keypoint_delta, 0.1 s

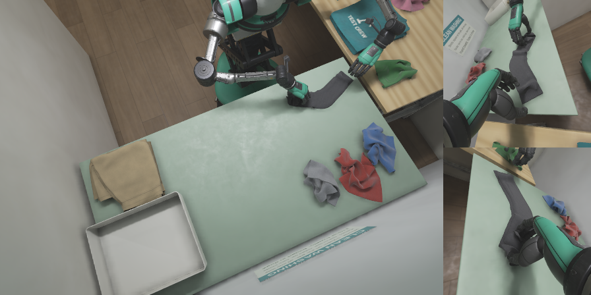R 346 1190 623, 3 100 0, 99 -3 -16, 49, tips 15 17 124, 21 80 125, 4 81 125, -12 78 122, -28 80 109. L 626 1127 740, -2 100 -1, 70 2 72, 55, tips 15 -12 125, 21 -82 126, 4 -81 125, -12 -82 122, -28 -84 109. Base. Camera 1206, -2 96 29, 100 2 0

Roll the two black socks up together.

R502502500506500498491501501t500502500i500494500m500496500r500497500l500497500 L500500500503500503497500496t500500500i500500500m500500500r500500500l500500500
